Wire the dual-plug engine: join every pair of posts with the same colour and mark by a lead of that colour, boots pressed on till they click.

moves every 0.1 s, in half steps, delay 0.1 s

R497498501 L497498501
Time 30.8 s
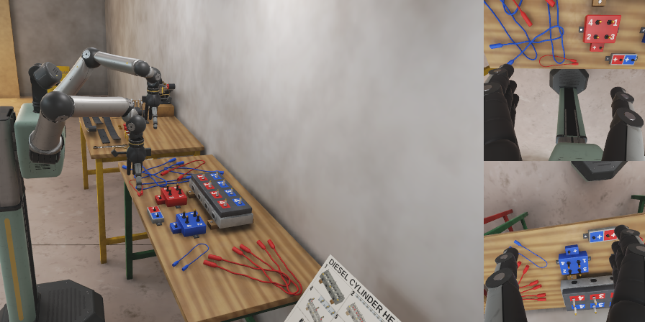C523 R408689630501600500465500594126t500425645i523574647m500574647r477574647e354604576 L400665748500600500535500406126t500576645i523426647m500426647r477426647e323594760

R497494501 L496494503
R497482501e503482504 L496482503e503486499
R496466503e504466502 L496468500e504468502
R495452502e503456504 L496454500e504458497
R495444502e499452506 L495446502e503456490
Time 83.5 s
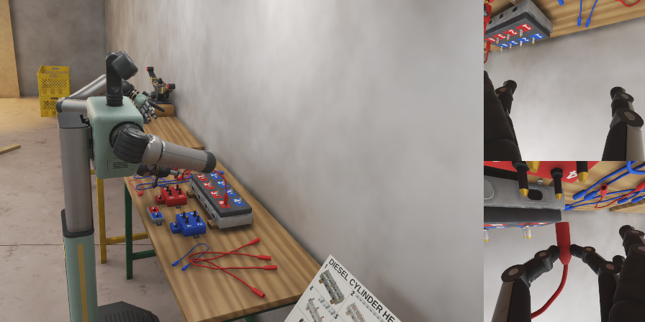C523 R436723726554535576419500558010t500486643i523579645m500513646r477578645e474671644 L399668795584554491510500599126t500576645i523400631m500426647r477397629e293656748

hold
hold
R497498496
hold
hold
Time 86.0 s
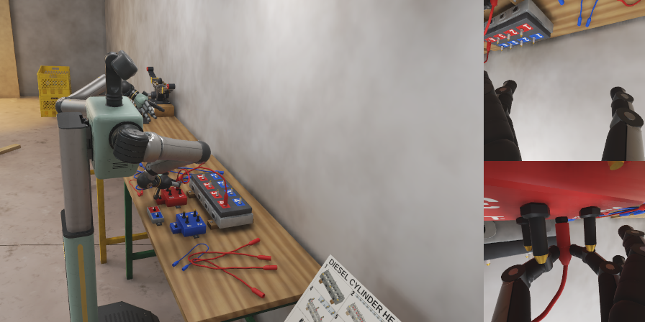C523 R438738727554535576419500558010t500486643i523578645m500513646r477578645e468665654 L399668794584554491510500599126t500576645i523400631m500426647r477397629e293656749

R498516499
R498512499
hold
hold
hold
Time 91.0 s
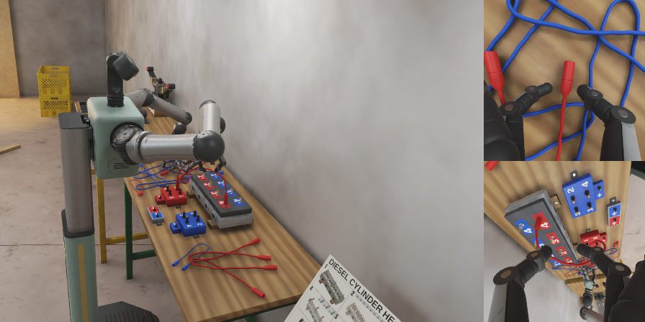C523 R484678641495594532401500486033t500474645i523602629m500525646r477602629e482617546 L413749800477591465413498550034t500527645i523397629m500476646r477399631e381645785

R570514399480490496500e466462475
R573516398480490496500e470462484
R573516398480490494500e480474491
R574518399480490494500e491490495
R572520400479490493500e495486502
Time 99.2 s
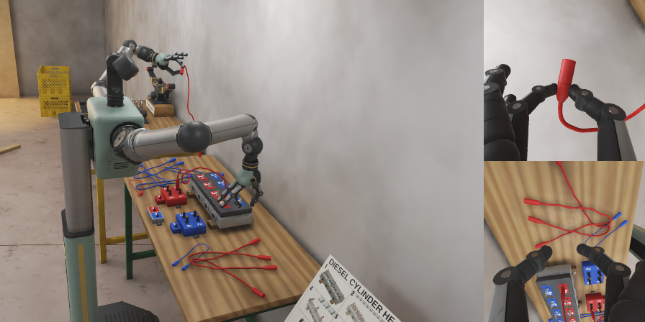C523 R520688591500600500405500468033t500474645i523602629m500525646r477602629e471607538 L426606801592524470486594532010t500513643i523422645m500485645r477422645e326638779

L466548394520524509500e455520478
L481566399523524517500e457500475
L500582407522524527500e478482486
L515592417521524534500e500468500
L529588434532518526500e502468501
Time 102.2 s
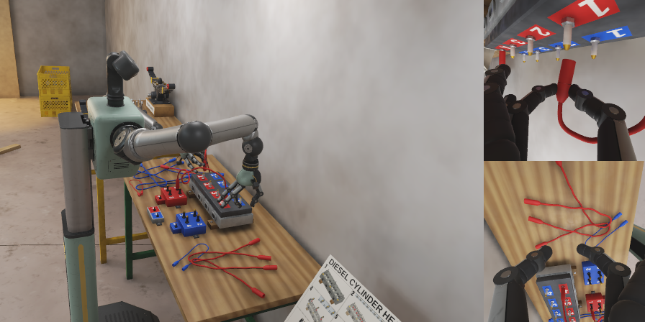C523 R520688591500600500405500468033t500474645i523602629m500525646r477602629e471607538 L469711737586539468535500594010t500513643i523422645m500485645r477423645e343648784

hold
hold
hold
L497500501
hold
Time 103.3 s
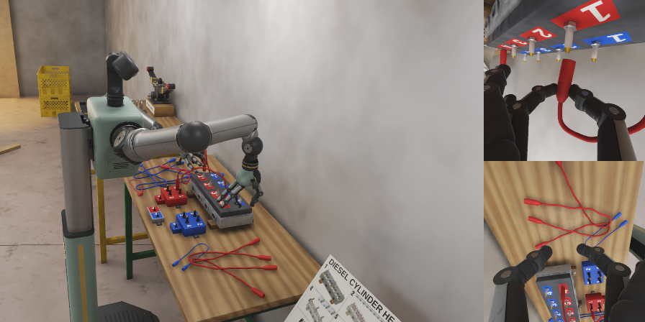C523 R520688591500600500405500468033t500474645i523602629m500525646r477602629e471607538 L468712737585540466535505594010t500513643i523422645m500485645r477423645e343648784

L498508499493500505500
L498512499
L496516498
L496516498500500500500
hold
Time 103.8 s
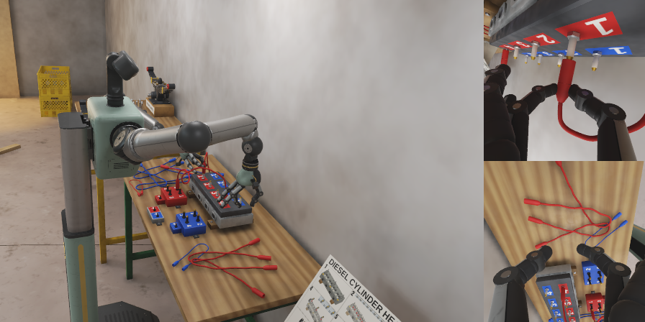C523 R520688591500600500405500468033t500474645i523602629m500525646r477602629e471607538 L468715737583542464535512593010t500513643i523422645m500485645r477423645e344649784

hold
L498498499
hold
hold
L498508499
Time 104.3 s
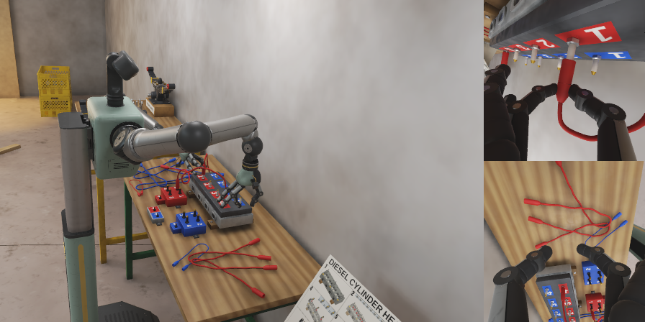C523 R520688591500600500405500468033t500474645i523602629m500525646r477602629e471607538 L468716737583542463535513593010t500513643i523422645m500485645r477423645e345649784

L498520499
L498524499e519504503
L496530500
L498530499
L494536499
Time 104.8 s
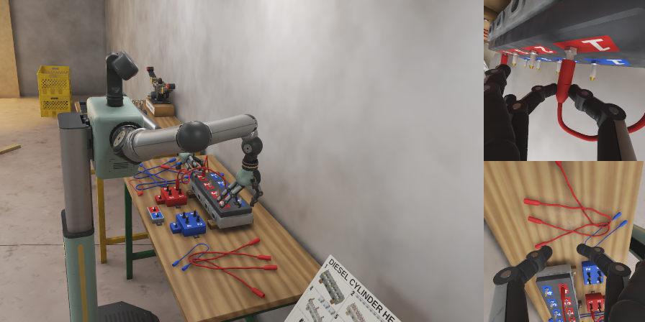C523 R519688591500600500405500468033t500474645i523602629m500525646r477602629e471607538 L468720737583541463535512593010t500513643i523422645m500485645r477423645e347650785

L494536499
hold
L496516498
L495512497
hold
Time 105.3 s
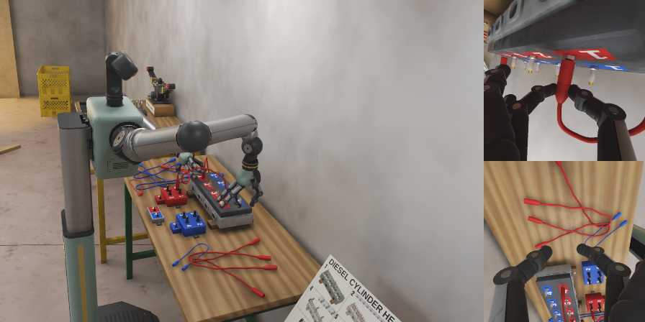C523 R520688591500600500405500468033t500474645i523602629m500525646r477602629e471607538 L468722737584541463535512593010t500512643i523422645m500485645r477423645e348651785

L496512498
hold
hold
hold
L496508498
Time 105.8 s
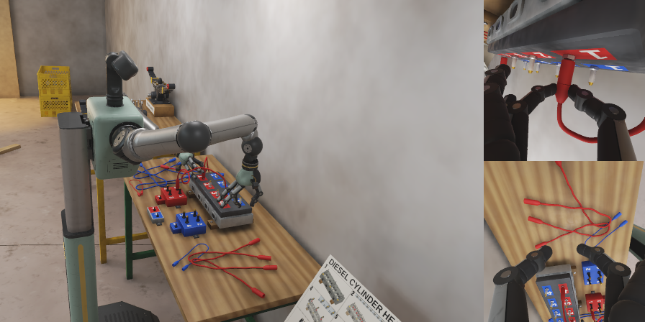C523 R519688591500600500405500468033t500474645i523602629m500525646r477602629e471607538 L468722737584541463535512593010t500512643i523422645m500485645r477423645e348651785

L496506498t500471482m500546468
Lt500489496m500519493
Lt500501500m500501500
L496506498m500500501
Lm500500499
Lt500500499m500500499
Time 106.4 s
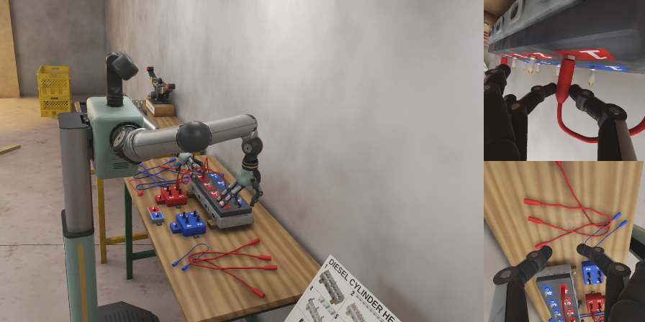C523 R520688591500600500405500468033t500474645i523602629m500525646r477602629e471607538 L468722737583542463535513593014t500515643i523422645m500483647r477423645e348651785

Lt500502500m500499499
Lt500508501i500492496m500494500r500492496
Lt500512501i500484491m500492500r500486492
Lt500512501i500483491m500494500r500486492
Lt500507501i500484490m500497500r500487492
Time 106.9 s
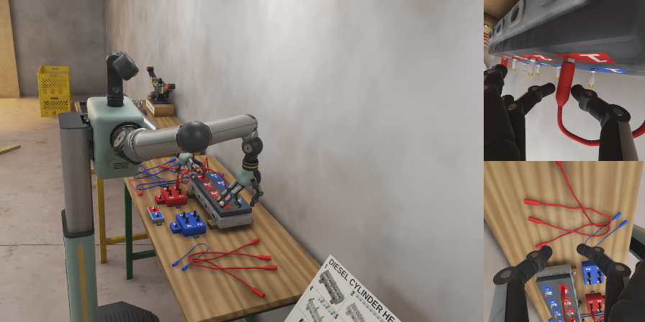C523 R520688591500600500405500468033t500474645i523602629m500525646r477602629e471607538 L468723737583542463535513593024t500520644i523416642m500478646r477417642e348651785

Li500489492r500490493
L496496500i500493494r500492494
L482480508r500493495
L467460519i500498498r500495496
L447436531i500497497r500497497
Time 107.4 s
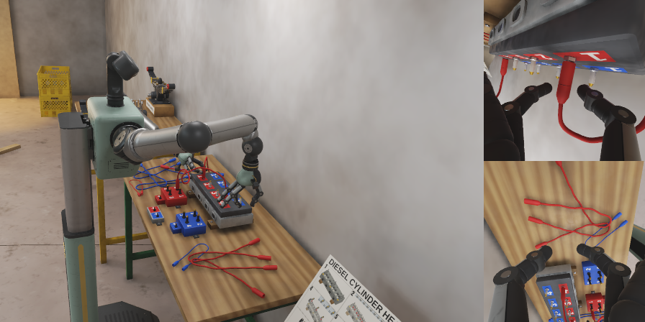C523 R520688591500600500405500468033t500474645i523602629m500525646r477602629e471607538 L467721738583542463535513593034t500527645i523400631m500475646r477401632e346650784

L434420539499500497500
L426414545500500496500r500497497
L426416545500502496500i500496496r500496496
L427418547504502500500r500496496
L427422552512504507500r500496496e417474442
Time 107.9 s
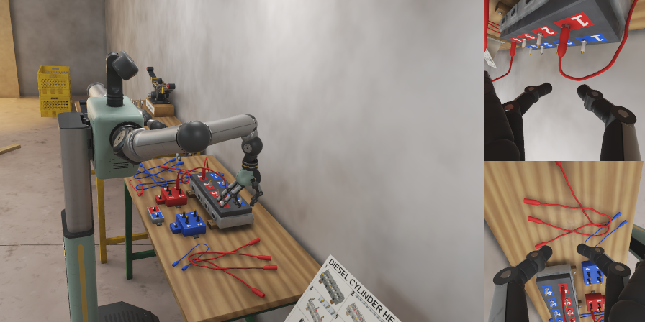C523 R519688591500600500405500468033t500474645i523602629m500525646r477602629e471607538 L449701748584540464535511593034t500527645i523400632m500475646r477401632e319639775

L424436561519504515500r500496496e433478446
L425458573523504526500r500496496e455482465
L432492581523504537500
L444522584522502548500
L460550583519500553500
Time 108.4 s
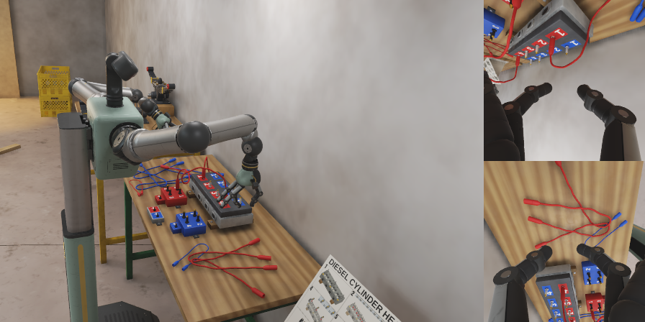C523 R519688591500600501405500468033t500474645i523602629m500525646r477602629e471607538 L429689766573561470536502593034t500527645i523400631m500475646r477402633e304633764

L473570576516500554500r500496496
L485578567516502554500
L490576556518504551500
L494552533515504535500
L496524512508502518500r500496496
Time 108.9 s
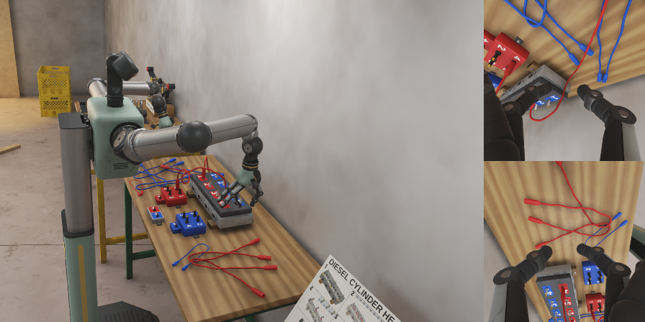C523 R520688591500600500405500468033t500474645i523602629m500525646r477602629e471607538 L421707787536592482536504593034t500527645i523400631m500475646r477402633e325636778

L497508501506502510500
L497504501504502509500
L499506502503502506500r500494494
L500508504503500506500
L498508504503500506500
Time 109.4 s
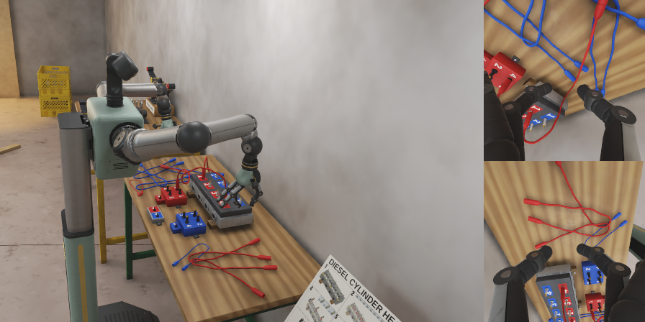C523 R519688591500600500405500468033t500474645i523602629m500525646r477602629e471607538 L420710789524596486538504593034t500527645i523400631m500475646r477402633e332639781

L496506503503502506500r500496496
L497506501503502506500
L498504504503502506500e521504507
L497504505505502507500e521502507
L498506504504502509500e521502507
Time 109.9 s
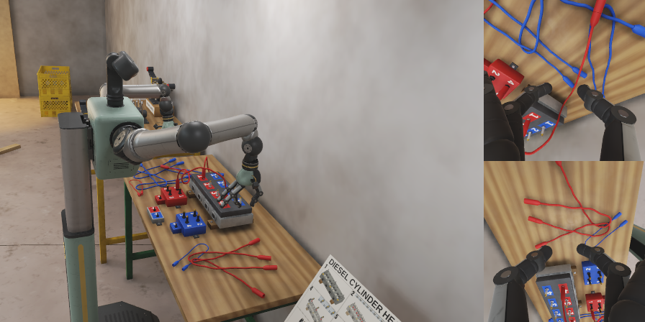C523 R520688591500600500405500468033t500474645i523602629m500525646r477602629e471607538 L420713790518598489538503592034t500527645i523400631m500475646r477401633e336641783

L500506500502502508500r500496496e521496507
Re500500504 L497502505503502506500e520472506
L492504511508502511500e526462502
L482518525516506529500e564442512
L477532540527510546500r500496496e611420514
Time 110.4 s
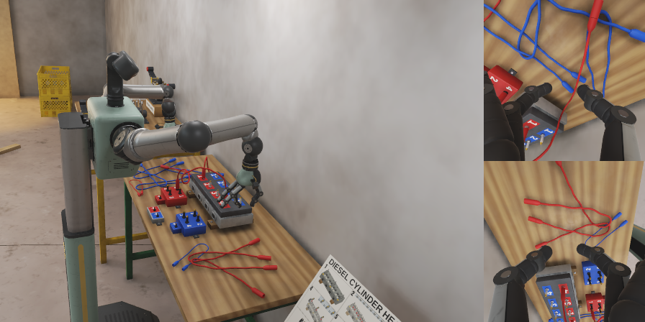C523 R520688591500600500405500468033t500474645i523602629m500525646r477602629e471607538 L420715791513599491540504592034t500527645i523400631m500475646r477402633e341639784

L472542553537510558500e640416509
L471546555537510558500e650438499
L475552543532508551500e646476490
L475562539529506547500r500494494e646508481
L476582541528504542500e643542474
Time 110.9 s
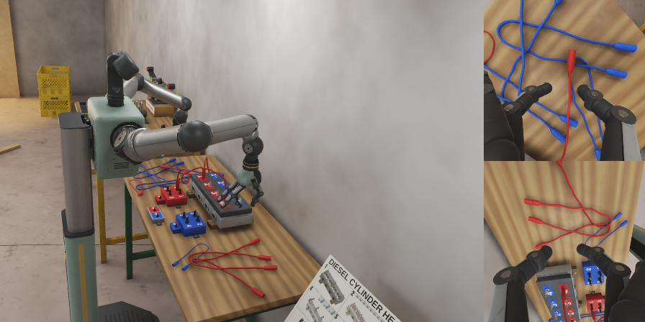C523 R520688591500600500405500468033t500474645i523602629m500525646r477602629e471607538 L414726803469594517547500588034t500527645i523400631m500475646r477402633e373624785

L479592539523502533500r500496496e625566469
L486578522513502518500r500496496
L494554506
L496524500r500496496
L496506498
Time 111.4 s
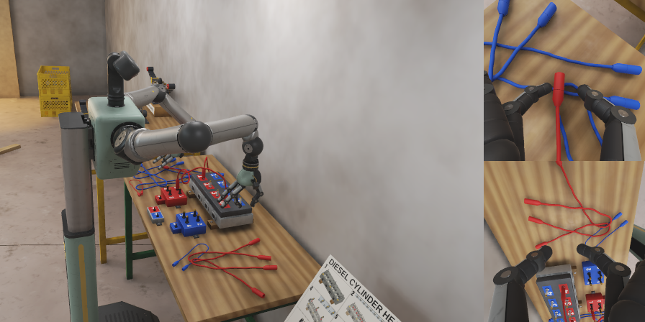C523 R520688591500600500405500468033t500474645i523602629m500525646r477602629e471607538 L409746811447579532549498587034t500527645i523400631m500475646r477402633e398637779

hold
hold
Lr500496496
hold
L495502488497500494500
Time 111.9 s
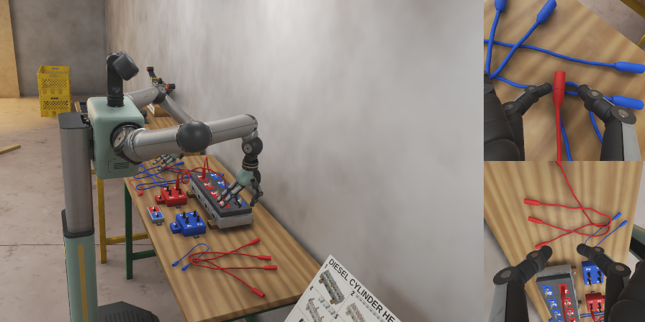C523 R520688591500600500405500468033t500474645i523602629m500525646r477602629e471607538 L409747811448579532550498587034t500527645i523400631m500475646r477402633e399637779

L494506469490500481500
L495510468488500480500r500496496
L495516484
L497518496e496522503
L503520499e501526503
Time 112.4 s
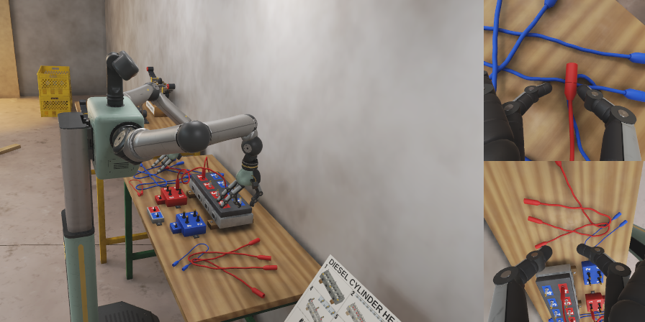C523 R519688591500600500405500468033t500474645i523602629m500525646r477602629e470607537 L409750806456586527549498587034t500527645i523400631m500475646r477402633e390636782

L501514503r500496496
L503504511
L504500509501500498500
L501504503
L498504499
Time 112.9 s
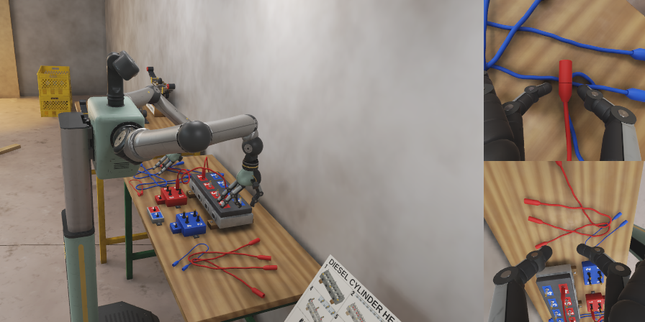C523 R520688591500600500405500468033t500474645i523602629m500525646r477602629e471607538 L410753808456586527549498587034t500527645i523400631m500475646r477403634e391640782

Lr500496496
Li500497498m500499500r500495495
Lt500497500m500503500
Lt500496500
Lt500496500
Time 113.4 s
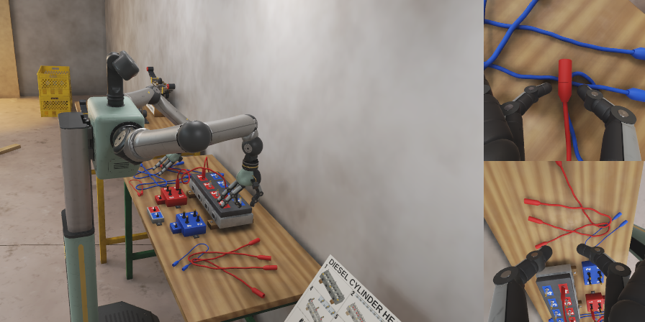C523 R520688591500600500405500468033t500474645i523602629m500525646r477602629e471607538 L410754808457586527549497587034t500527645i523399630m500475646r477403634e391640782

Lt500496500m500504500
Lt500496500
Lt500496500m500504500
Lt500496500m500504500
Lt500496500
Lt500496500m500504500
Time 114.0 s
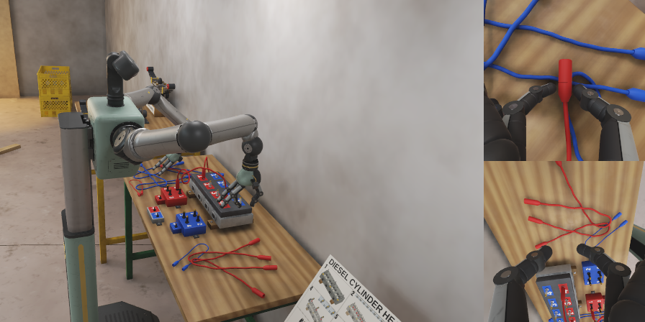C523 R520688591500600500405500468033t500474645i523602629m500525646r477602629e471607538 L410754808457586527549497587021t500520645i523397629m500482646r477402633e391640782

Lt500496500
Lt500498500m500499500
Lt500484493i500503503m500525488r500497497
Lt500470482i500506505m500545469r500499500
Lt500461472m500554452r500503502
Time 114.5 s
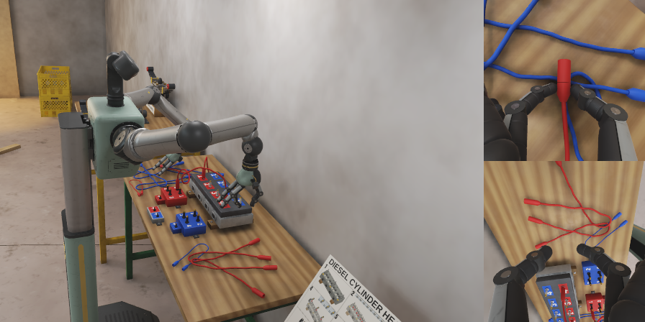C523 R520688591500600500405500468033t500474645i523602629m500525646r477602629e471607538 L410754808457586527549497587015t500516644i523398629m500484646r477402633e391640782

Lt500462473i500506505m500552453r500505504
Lt500463474i500506505r500506505
Li500507505m500553453r500507505
Lt500465476i500507505r500505503
hold
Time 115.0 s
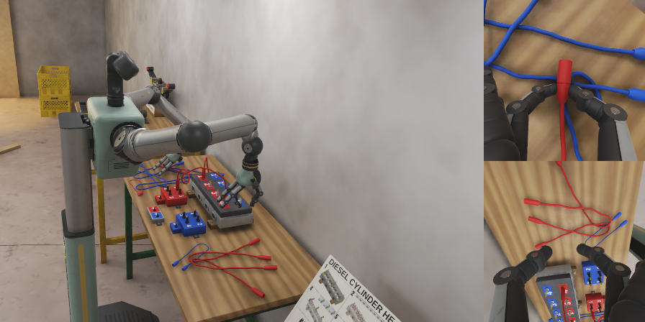C523 R520688591500600500405500468033t500474645i523602629m500525646r477602629e471607538 L410754808457586527549497587010t500513642i523407637m500485645r477408638e391640782

L498482499i500505503m500554452r500504502
L497458501498500499500m500554451r500505503
L496426498494502490500t500466477r500506503
L498396492489504478500i500504502r500505503
L499394486484506466500
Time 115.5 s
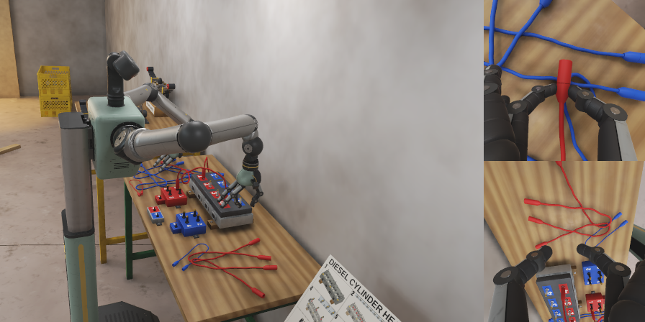C523 R520688591500600500405500468033t500474645i523602629m500525646r477602629e471607537 L410745808460588526550498587010t500513642i523414641m500485646r477415642e385635784

L499416481478504456500i500504502r500504502
L502434476476502451500i500504502r500502501
L507442470476500447500
L508444459478502448500
L511442445476504447500
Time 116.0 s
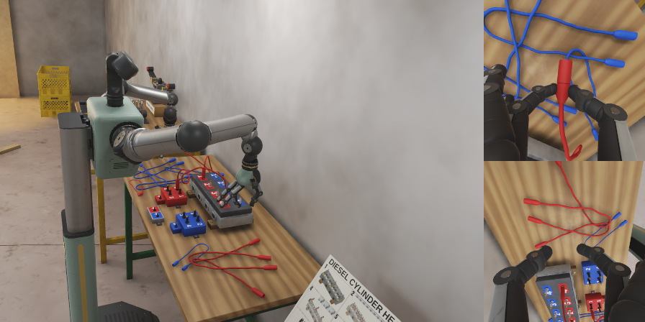C523 R519688591500600501405500468033t500474645i523602629m500525646r477602629e471607538 L413723801500600509550493586010t500513642i523419644m500485646r477420644e344635785

Re503500504 L513440430477508454500i500502501m500554450r500501500e409546463
L517438414477514463500e435514470
L520438404477520472500e458494480
L526438400477522474500t500466478r500502501e472494485
L527440399476522476500e482502491
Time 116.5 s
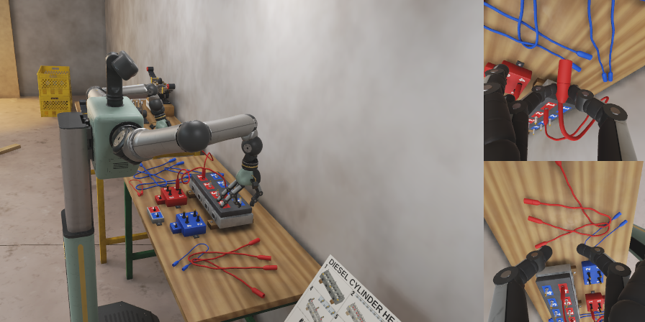C523 R519688591500600500405500468033t500474645i523602629m500525646r477602629e471607538 L418707781538592486555490583010t500513642i523421645m500485646r477421645e320645775

L526442400474522477500e489510492
L529446400472524476500
L530450398472526476500
L531464394468524479500
L533482391463524480500
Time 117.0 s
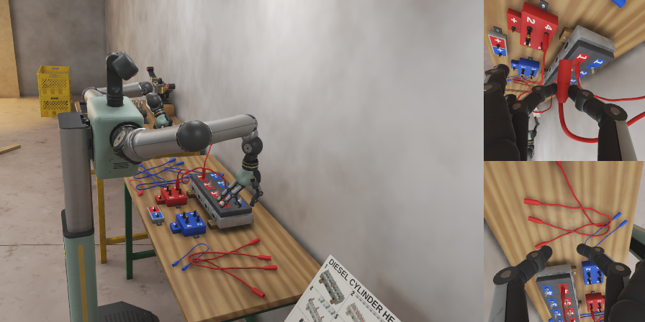C523 R520688591500600500405500468033t500474645i523602629m500525646r477602629e471607538 L426691754550575457570493571010t500513642i523421645m500485646r477423646e316646773

L535514396465520481500
L535550405470512484500
L530582423481504490500e535500519
L524604442491496495500e542500523
L521614461497494496500
